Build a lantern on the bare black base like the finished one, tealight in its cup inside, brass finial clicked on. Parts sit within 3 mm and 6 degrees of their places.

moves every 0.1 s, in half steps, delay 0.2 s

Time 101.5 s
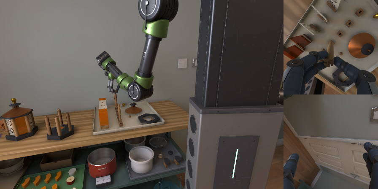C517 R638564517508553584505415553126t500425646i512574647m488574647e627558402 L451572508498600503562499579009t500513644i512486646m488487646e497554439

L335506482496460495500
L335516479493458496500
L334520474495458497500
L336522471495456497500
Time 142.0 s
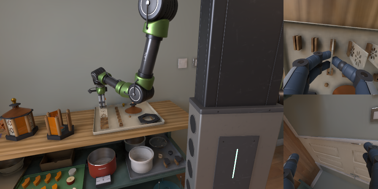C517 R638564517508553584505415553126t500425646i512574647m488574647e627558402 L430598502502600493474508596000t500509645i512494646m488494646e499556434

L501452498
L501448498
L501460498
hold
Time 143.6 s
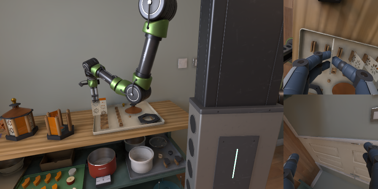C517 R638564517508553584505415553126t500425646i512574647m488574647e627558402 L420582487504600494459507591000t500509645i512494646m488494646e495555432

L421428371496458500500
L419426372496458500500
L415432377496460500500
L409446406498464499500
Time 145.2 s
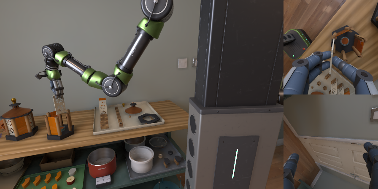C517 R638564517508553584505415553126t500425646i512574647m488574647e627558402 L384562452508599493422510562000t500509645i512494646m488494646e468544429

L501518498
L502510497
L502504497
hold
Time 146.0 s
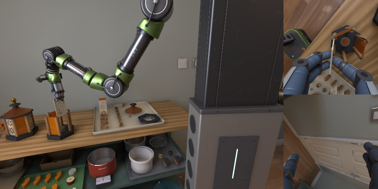C517 R638564517508553584505415553126t500425646i512574647m488574647e627558402 L384566452508599493422510562000t500509645i512494646m488494646e470545428

L506564494
L505576496
L502582497
L502584497
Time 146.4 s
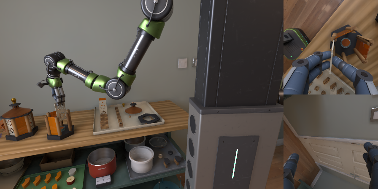C517 R638564517508553584505415553126t500425646i512574647m488574647e627558402 L384574452507600495422509562000t500509645i512494646m488494646e473547427

L502580497t500494498i500504499m500505498
L504568498t500498499i500501499m500502499
L504552498t500501500i500499500m500499500
L501530498t500502500i500498500m500498500
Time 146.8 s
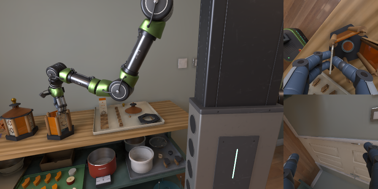C517 R638564517508553584505415553126t500425646i512574647m488574647e627558402 L384587452507600495422509561000t500510645i512493647m488494647e476549427

L501514498t500503500i500497500m500497500
Lt500504500i500496500m500496500
Lt500506500i500493500m500492500
Lt500504500i500494500
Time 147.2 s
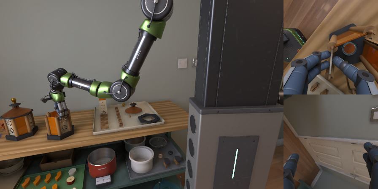C517 R638564517508553584505415553126t500425646i512574647m488574647e627558402 L384593452507600495422509561004t500512645i512491647m488491647e478550426

Li500495500
Lt500501500
L502488497
L501472498
L512456515500506500500t500503500i500497500m500497500
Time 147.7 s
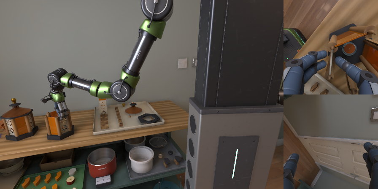C517 R638564517508553584505415553126t500425646i512574647m488574647e627558402 L384593452507600495422508561016t500517645i512484647m488484647e478550426

L528450542502514501500
L550458577502522501500i500498500
L571474608502530501500
L586488629500536500500
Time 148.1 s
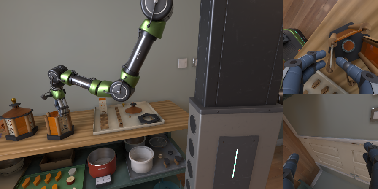C517 R638564517508553584505415553126t500425646i512574647m488574647e627558402 L385588454506600495423508563020t500519645i512482647m488482647e478550427

L593498641500540500500
L593502643500542500500
L593504643503542499500
L593504643503542499500
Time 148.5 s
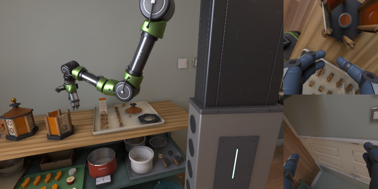C517 R638564517508553584505415553126t500425646i512574647m488574647e627558402 L397585472505600494436508576022t500520645i512481647m488481647e483552432

L593504643503542499500
L590506637502540501500
L583510627500536500500
L567516603500530500500
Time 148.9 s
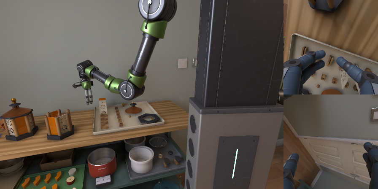C517 R638564517508553584505415553126t500425646i512574647m488574647e627558402 L412586495503600493455508589022t500520645i512481647m488481647e488552438

L549522575501522498500
L531522544
L518514521503506499500
hold
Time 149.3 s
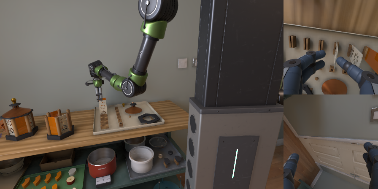C517 R638564517508553584505415553126t500425646i512574647m488574647e627558402 L423589514502600492472508596022t500520645i512481647m488481647e489551444

hold
hold
hold
L503514499t500499500i500501500m500501500
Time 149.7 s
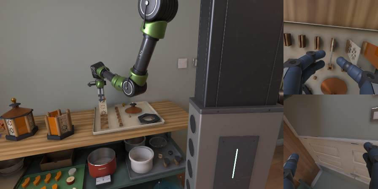C517 R638564517508553584505415553126t500425646i512574647m488574647e627558402 L425591516502600493474507596022t500520645i512481647m488481647e490551445

L504528498t500496499i500503499m500504499
L506540499t500497500i500503500m500504500
L504540498i500502500m500502500
L504530498t500496499i500504499m500503499
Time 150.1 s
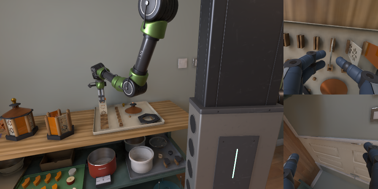C517 R638564517508553584505415553126t500425646i512574647m488574647e627558402 L425593517502600493474507596018t500518645i512483646m488483646e490551445

Lt500499500i500501500m500501500
Lt500497499i500503499m500503499
Lt500501500i500499500m500500501
Lt500497499i500502499m500502499
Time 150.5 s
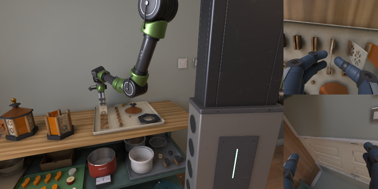C517 R638564517508553584505415553126t500425646i512574647m488574647e627558402 L426598517502600493474507596013t500516645i512485646m488486646e491552444

L501498498t500497501i500503501m500504501
hold
Lt500498501i500503501m500504501
Lt500496500i500505500m500506500
Lt500495500i500505500m500506500
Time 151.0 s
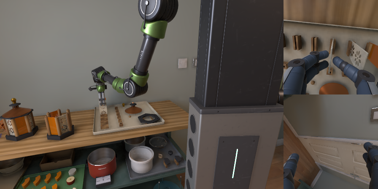C517 R638564517508553584505415553126t500425646i512574647m488574647e627558402 L426598517502600493474507596007t500512645i512488647m488489647e491552444

Lt500495500i500505500
Lt500499500i500501500m500502499
Lt500496498i500503498m500505497
Lt500493496i500505497m500507496
Lt500492495i500506497m500508496
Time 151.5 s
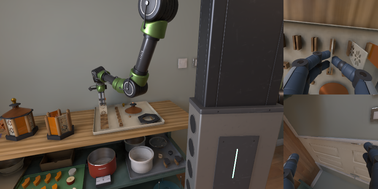C517 R638564517508553584505415553126t500425646i512574647m488574647e627558402 L426598517502600493474507596000t500510646i512492647m488493647e491552444

L501494498t500492496
L501480498m500508497
L501464498
L501452498
L502448497
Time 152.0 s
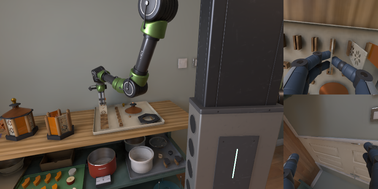C517 R638564517508553584505415553126t500425646i512574647m488574647e627558402 L426597517502600493474507596000t500509645i512493646m488493647e491552444

L502460497
hold
hold
hold
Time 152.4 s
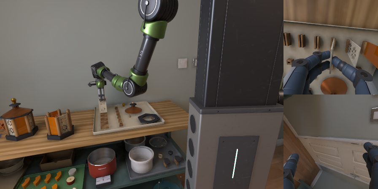C517 R638564517508553584505415553126t500425646i512574647m488574647e627558402 L426590517502600493474507596000t500509645i512493646m488494647e490551445

hold
L489490488500504500500
L474480474500508500500
L449464453499512502500
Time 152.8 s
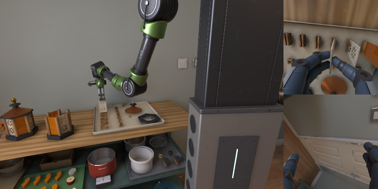C517 R638564517508553584505415553126t500425646i512574647m488574647e627558402 L426590516502600493474507596000t500509645i512493646m488494647e490551445

L428450435497518501500
L407436416497522501500
L391428404497526501500
L383422397497528501500
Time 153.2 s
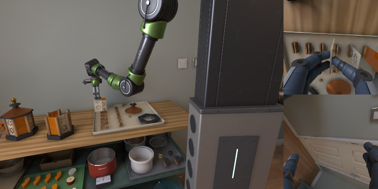C517 R638564517508553584505415553126t500425646i512574647m488574647e627558402 L417584509501600492481508598000t500509645i512493646m488494647e486550444

L381420393497530501500
L381420393496530500500
L383420394496530500500
L389428400496528500500
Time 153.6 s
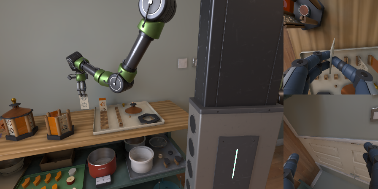C517 R638564517508553584505415553126t500425646i512574647m488574647e627558402 L399573494500600491496509600000t500509645i512493646m488494647e474544443

L399440409498526499500
L423466427498520499500
L448490448
L473502471499506502500
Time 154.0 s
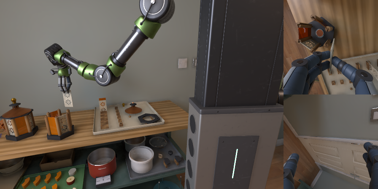C517 R638564517508553584505415553126t500425646i512574647m488574647e627558402 L381562478499599489512511599000t500509645i512493646m488494647e458534440

hold
L498500496499502502500
L501498498
hold
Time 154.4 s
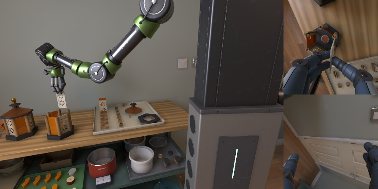C517 R638564517508553584505415553126t500425646i512574647m488574647e627558402 L375562474498599489516511598000t500509645i512493646m488494647e453530438

hold
L502498497501502498500
L500500496
L500506496502502497500
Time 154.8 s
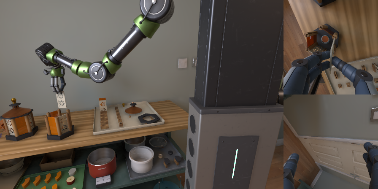C517 R638564517508553584505415553126t500425646i512574647m488574647e627558402 L375562474498599488516512598000t500509645i512493646m488494647e453530438

L502512497
hold
L502506497500500500500
hold
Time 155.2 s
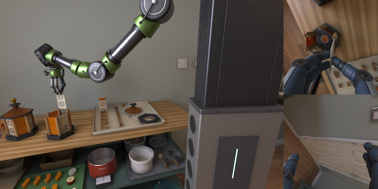C517 R638564517508553584505415553126t500425646i512574647m488574647e627558402 L375564474500599489517511598000t500509645i512493646m488494647e452529438

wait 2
L504498498
L504500498
L503506499
L501508498
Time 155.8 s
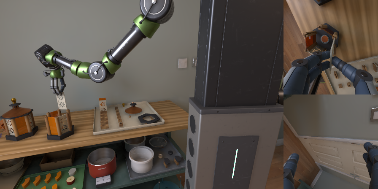C517 R638564517508553584505415553126t500425646i512574647m488574647e627558402 L375564473500599489517511598000t500509645i512493646m488494647e452529438

L501508498
hold
hold
hold
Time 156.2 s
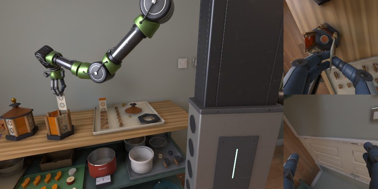C517 R638564517508553584505415553126t500425646i512574647m488574647e627558402 L375566474500599489517511598000t500509645i512493646m488494647e452530438

hold
L504510498
L504526498
L504548498
L504564498
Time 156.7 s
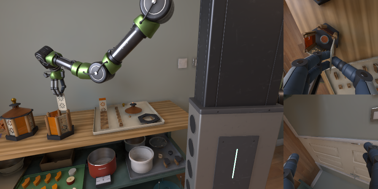C517 R638564517508553584505415553126t500425646i512574647m488574647e627558402 L375566474500599489517511598000t500509645i512493646m488494647e453530438

L501576498
L502582497
L502582497
L504580498t500494498i500504499m500506498
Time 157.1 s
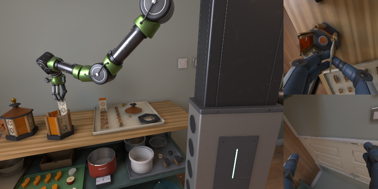C517 R638564517508553584505415553126t500425646i512574647m488574647e627558402 L375576474500599489517511598000t500509645i512493646m488494647e454531437

L504566498t500498499i500501499m500502499
L504550498t500501500i500499500m500499500
L502530497t500502500i500498500m500498500
Lt500503500i500497500m500497500
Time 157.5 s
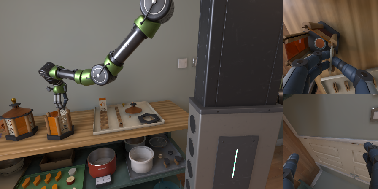C517 R638564517508553584505415553126t500425646i512574647m488574647e627558402 L375589473500599489517511598000t500509645i512492646m488494647e455532437

Lt500504500i500496500m500496500
Lt500506500i500494500m500492500
Li500495500
Li500496500
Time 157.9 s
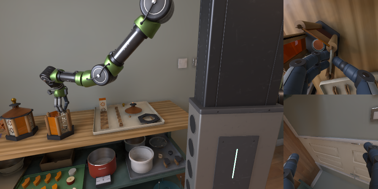C517 R638564517508553584505415553126t500425646i512574647m488574647e627558402 L375593473500599489517511598006t500513645i512489646m488491647e455533437

hold
L503488499
L503472499
L513456513500498500500t500503500i500497500m500497499
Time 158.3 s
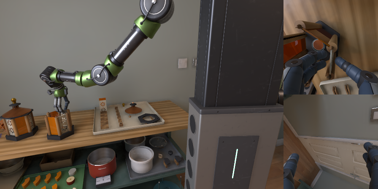C517 R638564517508553584505415553126t500425646i512574647m488574647e627558402 L375593473500599489517511598016t500517645i512484646m488484647e455533437

L533448538500492500500
L557452570502484501500
L581464600502478501500m500499500
L597478619502474501500
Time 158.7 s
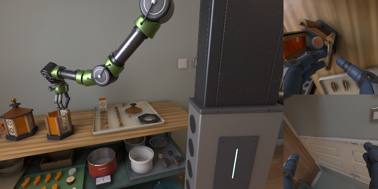C517 R638564517508553584505415553126t500425646i512574647m488574647e627558402 L378587476500599489515511598021t500520645i512482646m488482646e456533438

L606486628502472501500
L608492631503472502500
L608492631504472500500
L608494631504472500500
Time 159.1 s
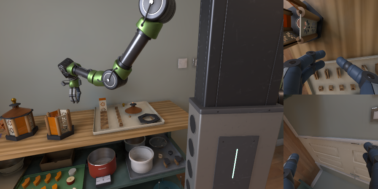C517 R638564517508553584505415553126t500425646i512574647m488574647e627558402 L392583495501599490501510599022t500520645i512481646m488481646e466539443

L608494631504472500500
L602504625503472502500
L593518614503474502500
L574534588502480501500
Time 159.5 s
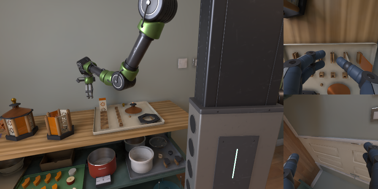C517 R638564517508553584505415553126t500425646i512574647m488574647e627558402 L409583516501600492486509599022t500520645i512481646m488481646e476543450

L549544557503488499500
L527540529
L512526510
L506510502502498501500
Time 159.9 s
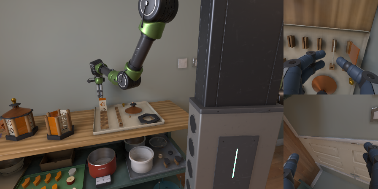C517 R638564517508553584505415553126t500425646i512574647m488574647e627558402 L420588530502600492475508597022t500520645i512481646m488481646e482544455

hold
hold
L501498498500500500500
hold
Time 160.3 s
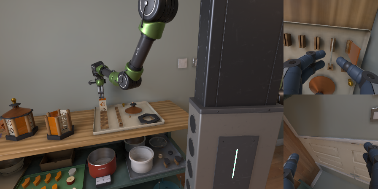C517 R638564517508553584505415553126t500425646i512574647m488574647e627558402 L421590531502600493474507596022t500520645i512481646m488481646e483544455

L501498498
L501500498t500497500i500504500m500503500
L504514498t500496500m500504500
L506528499i500504500
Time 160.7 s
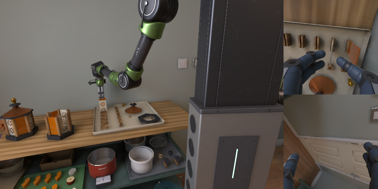C517 R638564517508553584505415553126t500425646i512574647m488574647e627558402 L421591531502600493474507596022t500520645i512481646m488481646e483544456

L506540499
L506540499t500499500
L504530498t500498499i500502499m500502499
Lt500501500i500499500m500499500
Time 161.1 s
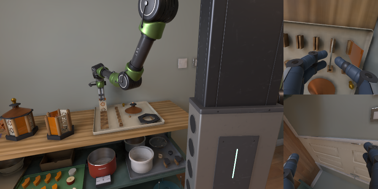C517 R638564517508553584505415553126t500425646i512574647m488574647e627558402 L422595532502600493474507596014t500516645i512485646m488485646e484544455

Lt500498500i500502500m500502500
Lt500499501
Lt500497501i500504501m500504501
Lt500496500i500504500
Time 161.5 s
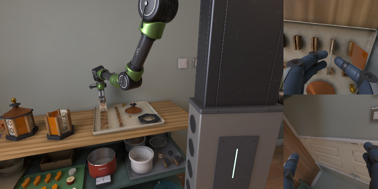C517 R638564517508553584505415553126t500425646i512574647m488574647e627558402 L422598532502600493474507596012t500515645i512486646m488486646e484545455

Lt500495500i500505500m500504500
Lt500495500i500505500m500506500
Lt500495500i500505500
L501494498t500497500i500505500m500505500
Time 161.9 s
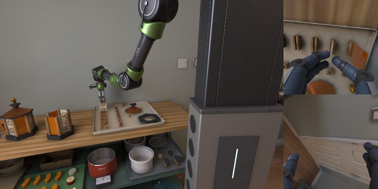C517 R638564517508553584505415553126t500425646i512574647m488574647e627558402 L422598531502600493474507596003t500511645i512491647m488490647e484545455

L501480498t500497499i500502499m500502499
L501466498t500494496i500504497m500504497
L501452498t500491495i500506496m500506496
L501448498m500506497
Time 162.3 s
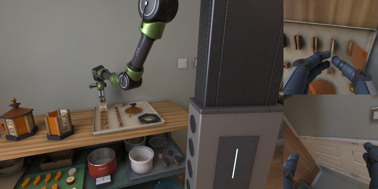C517 R638564517508553584505415553126t500425646i512574647m488574647e627558402 L422597532502600493474507596000t500509646i512493647m488492647e484545455

L504460498
L504476498i500507498
hold
hold
